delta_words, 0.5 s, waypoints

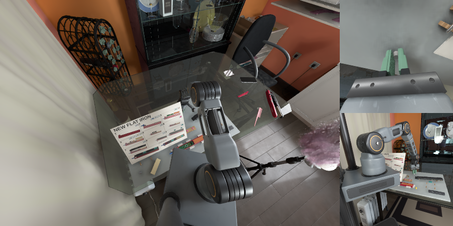R 102 794 529, 0 100 0, -53 0 -85, 12. Base. Head 12 58. Camera 828, 0 85 53, 100 0 0

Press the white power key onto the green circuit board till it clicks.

R right 63 up 90 near 69 cw 4 close 12 B500500500
